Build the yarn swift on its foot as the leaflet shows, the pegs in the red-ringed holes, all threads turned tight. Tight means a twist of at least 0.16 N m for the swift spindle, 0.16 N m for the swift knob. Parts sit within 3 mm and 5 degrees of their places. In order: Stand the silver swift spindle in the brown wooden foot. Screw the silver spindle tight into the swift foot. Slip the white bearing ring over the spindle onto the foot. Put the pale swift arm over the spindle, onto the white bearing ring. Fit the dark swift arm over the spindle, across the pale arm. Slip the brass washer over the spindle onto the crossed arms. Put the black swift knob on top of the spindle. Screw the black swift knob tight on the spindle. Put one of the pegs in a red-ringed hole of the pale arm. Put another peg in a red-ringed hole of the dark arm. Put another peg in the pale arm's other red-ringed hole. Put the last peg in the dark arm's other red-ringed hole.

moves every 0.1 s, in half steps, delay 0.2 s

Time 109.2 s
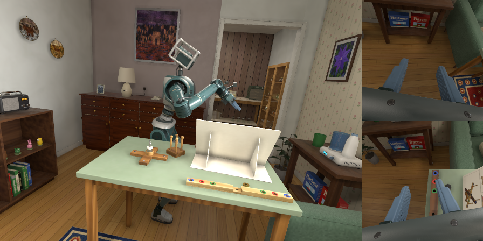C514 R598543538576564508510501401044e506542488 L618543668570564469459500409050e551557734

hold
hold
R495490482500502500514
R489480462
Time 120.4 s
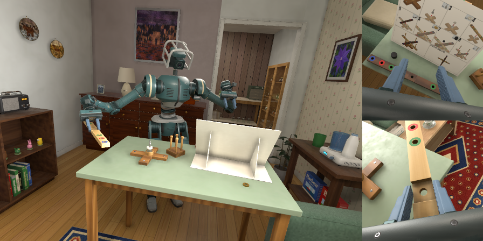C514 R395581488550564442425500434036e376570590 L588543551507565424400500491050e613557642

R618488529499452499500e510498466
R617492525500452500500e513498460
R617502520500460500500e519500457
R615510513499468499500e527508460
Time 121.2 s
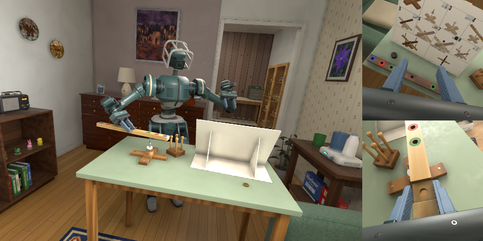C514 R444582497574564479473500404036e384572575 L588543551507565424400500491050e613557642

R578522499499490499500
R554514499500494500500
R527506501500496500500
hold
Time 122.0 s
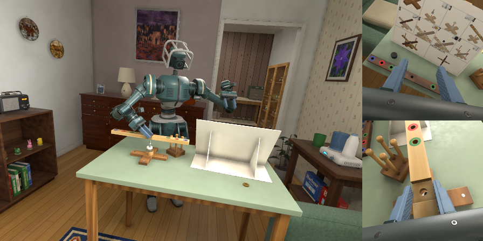C514 R464588497575565488484499401036e392575569 L588543551507565424400500491050e613557642

R504526496
R501522499
R500514500
hold
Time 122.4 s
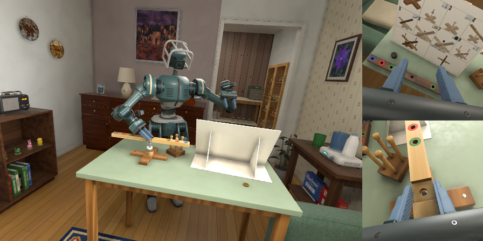C514 R465592497576564488484500401036e394577570 L588543551507565424400500491050e613557642

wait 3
R501500501
R501502501
R501508501
R500510500
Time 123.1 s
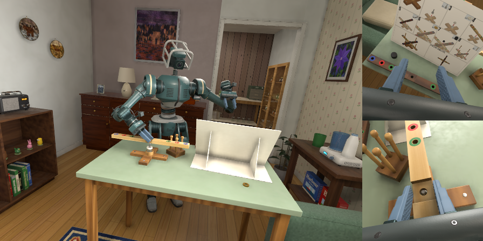C514 R465593497576564488484500401036e394577570 L588543551507565424400500491050e613557642

R500512500
R500510500
R500512503
R499510501
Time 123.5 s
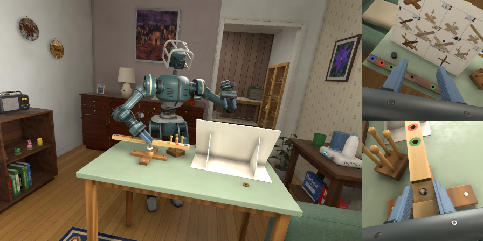C514 R465596497576564488484500401036e394578571 L588543551507565424400500491050e613557642

R500510500
R500510500
R500512500
R500512500e507508504
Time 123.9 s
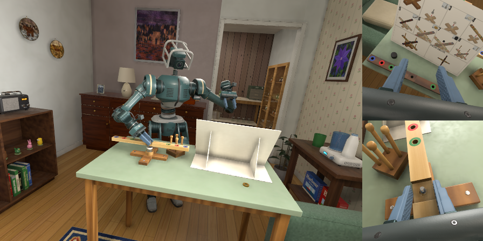C514 R465598497576564488484500401036e394578571 L588543551507565424400500491050e613557642

R500510500
R500508500
hold
hold
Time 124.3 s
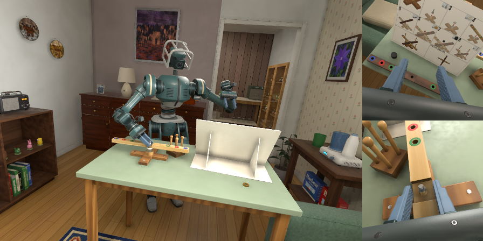C514 R465601497576564488484500401036e395579572 L588543551507565424400500491050e613557642

hold
R500500500500500500522
hold
hold
hold
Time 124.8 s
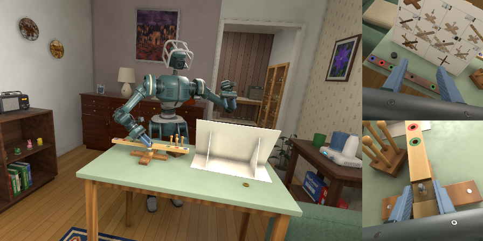C514 R465601497576564488484500401041e395579572 L588543551507565424400500491050e613557642

hold
hold
R500494500
R500482500
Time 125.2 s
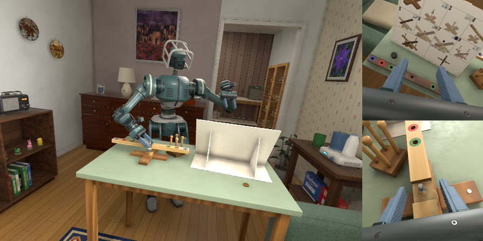C514 R465601497576564488484500401058e395579572 L588543551507565424400500491050e613557642

R502464504
R507450510
R509440517
R505434521500498500500
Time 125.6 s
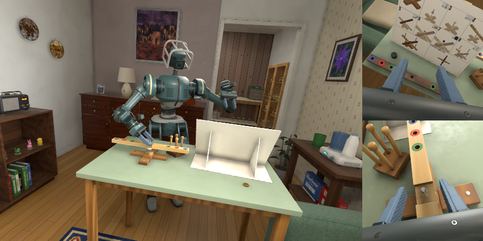C514 R466594498576564488484500401058e394578571 L588543551507565424400500491050e613557642

R501440520
R495456514500500500500e491492497
R495476509
R496490504
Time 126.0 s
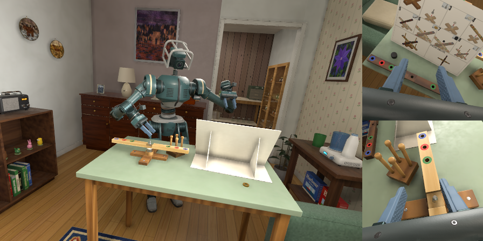C514 R466582502576564488485499401058e391575570 L588543551507564424400500491050e613557642

hold
hold
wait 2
B500502498
B500505495
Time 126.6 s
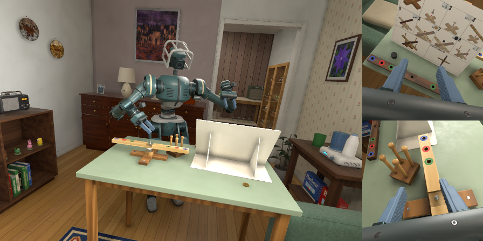C514 R466581502576564488485499401058e391575570 L588543551507565424400500491050e613557642

B500508492
B500511489
B501513486
B501515483
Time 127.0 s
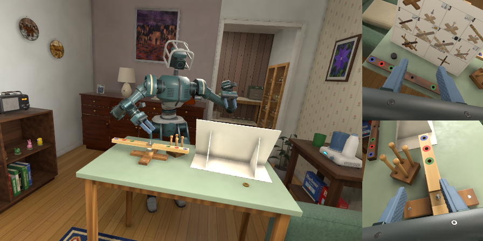C514 R466581503576564487483500401058e392575572 L588543550506565424400500493050e615557641

B501517481
B501520478
B501523476
B501525473
